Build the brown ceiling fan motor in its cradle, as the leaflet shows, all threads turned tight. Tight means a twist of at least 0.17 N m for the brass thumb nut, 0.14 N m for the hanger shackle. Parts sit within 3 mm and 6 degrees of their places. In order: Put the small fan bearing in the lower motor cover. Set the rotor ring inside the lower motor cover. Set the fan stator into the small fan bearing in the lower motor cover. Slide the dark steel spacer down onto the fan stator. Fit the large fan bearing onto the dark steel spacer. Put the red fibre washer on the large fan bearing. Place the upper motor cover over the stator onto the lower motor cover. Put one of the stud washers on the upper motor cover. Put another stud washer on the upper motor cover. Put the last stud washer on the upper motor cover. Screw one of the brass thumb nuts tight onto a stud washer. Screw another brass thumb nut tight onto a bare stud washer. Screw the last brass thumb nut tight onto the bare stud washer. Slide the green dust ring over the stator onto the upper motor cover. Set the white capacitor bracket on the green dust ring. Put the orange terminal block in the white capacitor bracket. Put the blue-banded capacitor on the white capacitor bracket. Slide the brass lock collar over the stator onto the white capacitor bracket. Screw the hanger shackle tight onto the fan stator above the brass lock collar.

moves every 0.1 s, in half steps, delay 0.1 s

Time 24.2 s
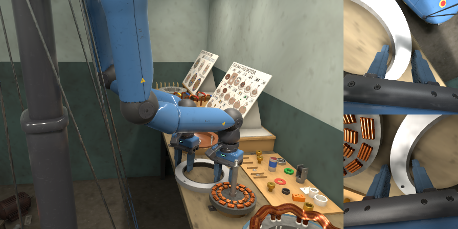C518 R547632450500600500422499562043e480551413 L514632477500600500422500562044e442550505

R500500500500500500460 L498500500500500500460
R500500500500500500460 L500500500500500500460
R500500500500500500460 L500500500500500500460
hold
R500498500500500500468 L498500500500500500469
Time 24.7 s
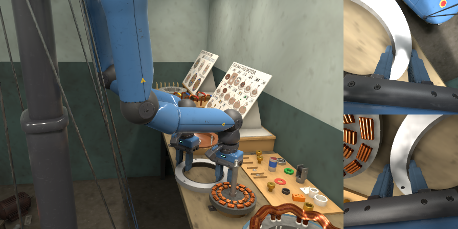C518 R547632450499600500422499562029e480551413 L514632477500600500422500562030e442550505

hold
hold
L496500499500502502500
hold
hold
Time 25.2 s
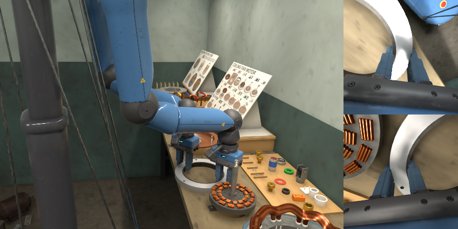C518 R547632450499600500421499562028e480551413 L514632477500600500421500561029e443550505

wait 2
R502480500 L496482499
R502460502 L496460501
R504436509 L496438507
R500422516 L495426513
R499432522 L491436521
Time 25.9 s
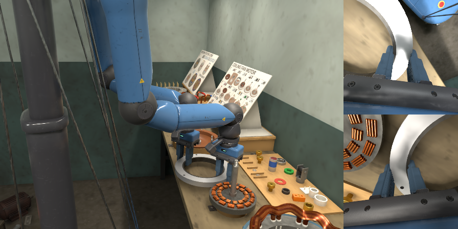C518 R547625451499600500422499562028e479551413 L514624478500600500420500561028e440551505

R498450528 L492454525500506500500
R500466527500504498500 L497468530500510500500
R500474529500510498500 L504476536500516502500
R498474543500516498500 L507476557500520502500
R494472560502520498500 L508474580500526500500
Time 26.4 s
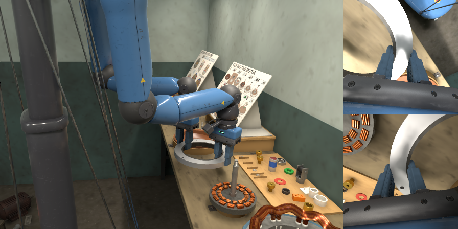C518 R546613457499600499424500566028e479551414 L514613486500600500423500564028e437551507

R491476576502522498500 L507478596500528500500
R489480584500522498500 L505482604500528500500
R488480588500522498500 L506482606500526500500
R489480586502522498500 L509482605502528500500
R489482586502522498500 L509484603502528500500
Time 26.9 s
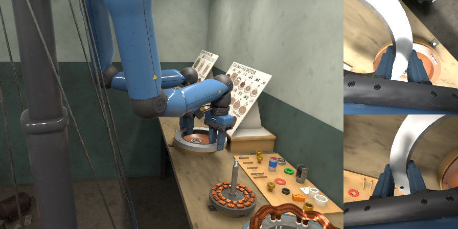C518 R542609477499600499440500580028e486550422 L517608512500600499438500578028e437551509

R489482586502522498500 L510484601502528500500
R489480586502522498500 L512482601502528500500
R489480584502522498500 L511482597502526502500
R491482576502520498500 L508484588502524502500
R492484564502516498500 L508486574500522500500
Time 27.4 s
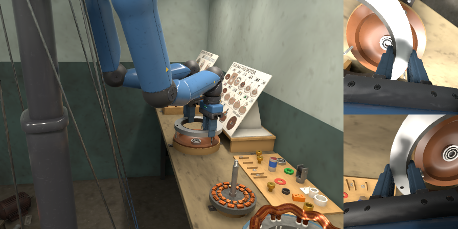C518 R539605500499600500458500591028e492546436 L522605539500600500456500590028e446550514

R496488542502512498500 L505490550500518500500
R499494522502508498500 L504498528502512500500
R500510510 L499512514
R501524506 L496526509502506500500
R503524503 L497528505
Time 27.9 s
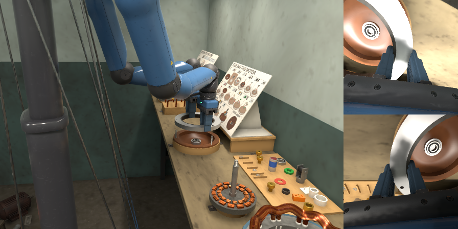C518 R537606511500600500467500595028e495542443 L524606552500600500466500594028e451549518

R504518501 L497520503
R504506501 L497510503
L496500501
hold
R502492498
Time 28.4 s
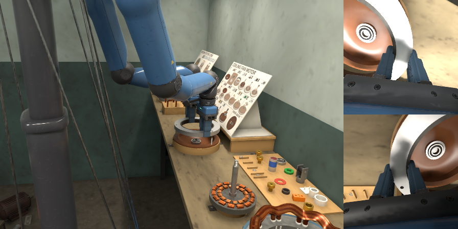C518 R537612512500600500468500595028e495542444 L524611552500600500466500594028e451548518

hold
R504494499 L496498501500504500500
R506496499500498500500 L494500499500502500500
R506500499 L494502501
R504504499 L496506501
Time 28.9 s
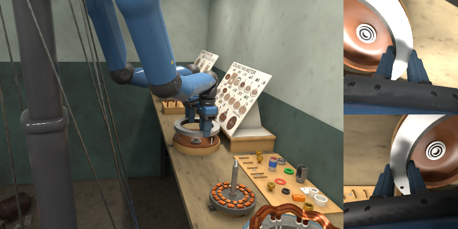C518 R537612512499600500466500594028e495542444 L523612552500600500465500594028e451549518

R504504499 L496506501
R504502499 L498506502
R504504499500500498500 L498506500
R504504499 L496506501
R504504499 L496506501
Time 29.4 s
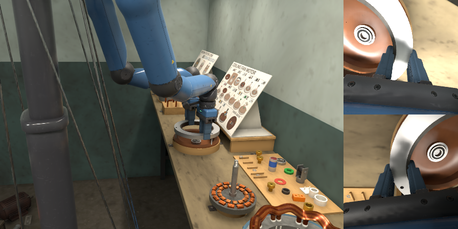C518 R537615512499600500466500594028e495541445 L523615552500600500464500593028e451549518

R504504499 L496506501
R504504499 L496506501
R504504499 L498506502
R504504499 L498506502
R502504498 L496504501
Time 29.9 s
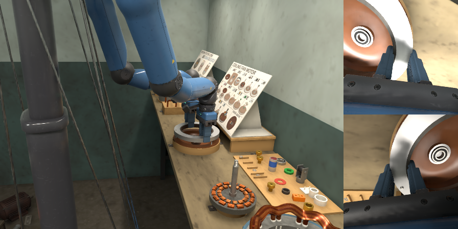C518 R537618512500600500466500594028e496541446 L523618552500600500464500593028e451548518

R502504498 L496504501
R504504499 L496506499
R504504499 L498506500
R504504499 L498506502
R504504499 L498506502
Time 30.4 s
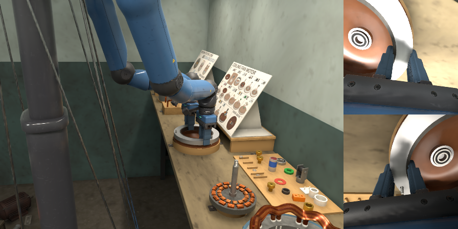C518 R537621512500600500466500594028e496541446 L523621552500600500464500593028e452548519

R504502499 L496504501
R504498499 L496500501
hold
hold
R498498500 L498498500500500500500
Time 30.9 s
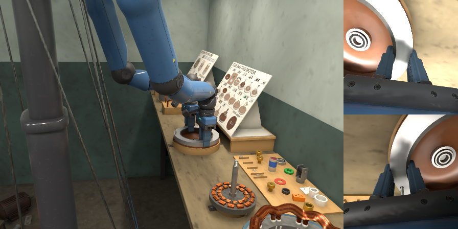C518 R537623512500600500466500594028e497540447 L523622552501600500464500593028e452548519

hold
hold
hold
R500498500500500500511 L500498500500504500512
hold
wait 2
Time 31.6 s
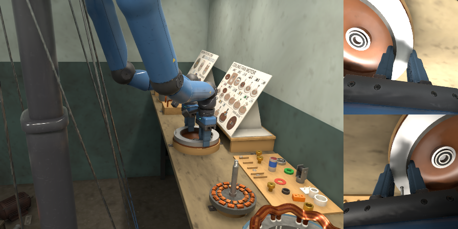C518 R537623512500600500467500594029e496540447 L523622552501600500463500593028e452548519

hold
hold
R500492498 L498494500500502500500
R502474498 L498478500502504502500
R504460493500502500511 L496462501
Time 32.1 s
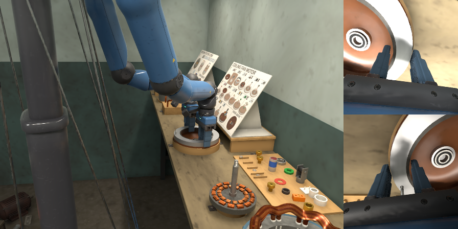C518 R537621512500600500466500594039e496541446 L523621552500600500465500594040e452548519

R501462480500504500500 L491454504
R497472460500508500500 L481458512500496498500
R494480435500516500500 L470464522501488496500
R494484410500522500500 L454466530503478495500
R493484388500528500500 L437460543506472493500
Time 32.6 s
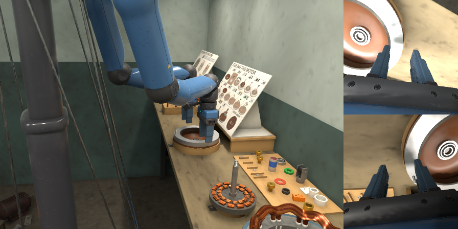C518 R537613503500600500473500596050e492545437 L519611555501600501462500592040e447549518

R492482373500530500500 L422452554506468491500
R491482371500530500500 L414448560507464489500
R491482371498532500500 L412446562506462491500
R493482371498532500500 L411446564508462492500
R493482371498532500500 L413448564510464494500
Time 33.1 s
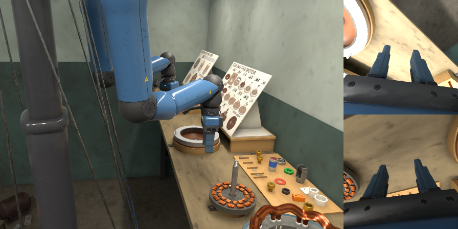C518 R534608469500600501501499600050e477551413 L498598570509599508435500576040e434551512

R493482371498532502500 L413448564512464494500
R494484375498532502500 L414448562512464494500
R499486389498530500500 L422454554509468496500
R509492408498524500500 L438462545507474497500
R526500432498512500500 L457474535505482497500
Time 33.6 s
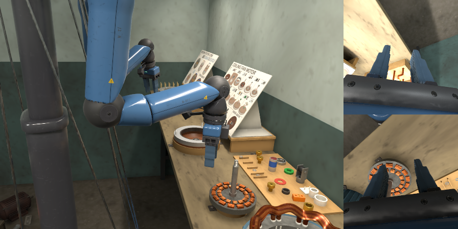C518 R532603436500600501531499595050e459550404 L474583587511597520413500550040e431551509

R542506452498504500500 L474486523504488499500
R555510467 L491494510
R555512476
R548510480
R532508487
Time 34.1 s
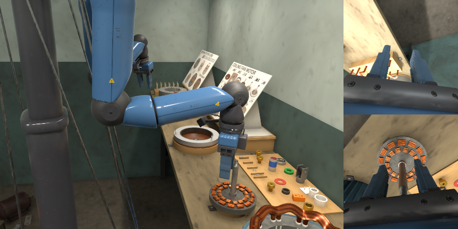C518 R543605423500600501536499593050e465551408 L468580592510597524409500541040e431551510

R514504493
hold
L498500500
hold
R500504502
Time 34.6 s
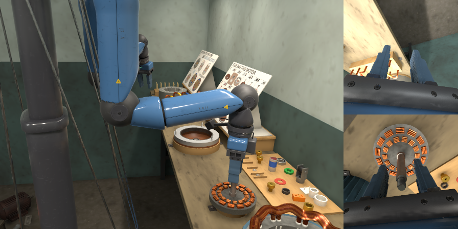C518 R548606421500600501536499593050e469551409 L468580592510597524409499541040e431551510

R500518502498500500500
R500530502
R500528502
R500518500
R500508500
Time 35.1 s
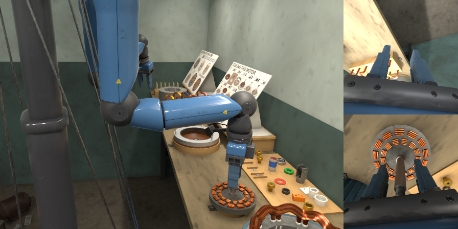C518 R548611421500600500536500593050e469551409 L468580592510597524409499541040e431551510

hold
hold
R498500500500500500460
R498500500500500500460
R500500500500500500460
hold
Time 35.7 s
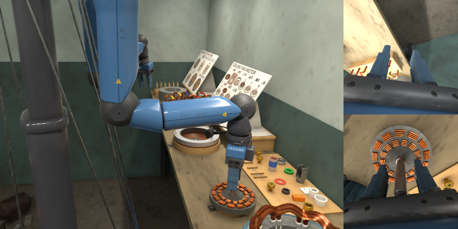C518 R548612421500600500536500593050e468551409 L468580592510597524409499541040e431551510

hold
R500498500500500500460
hold
hold
hold
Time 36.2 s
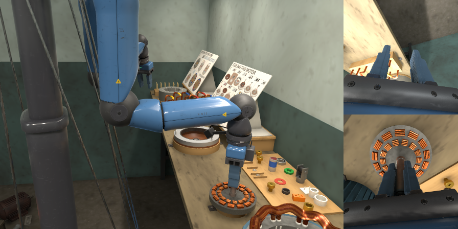C518 R548612421500600500536500593016e468551409 L468580592510597524409499541040e431551510

hold
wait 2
R500480500
R500460502
R501438513
R499418522
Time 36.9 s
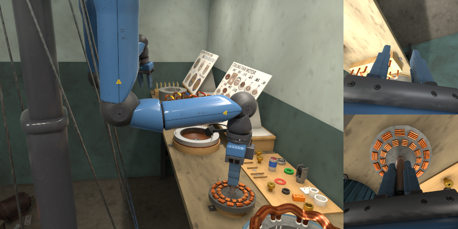C518 R547610421499600500536501593016e468551409 L468580592510597524409499541040e431551510

R497434524500498498500
R497462524500494498500
R492480533500488500500
R494480546500484498500
R489480565500480498500
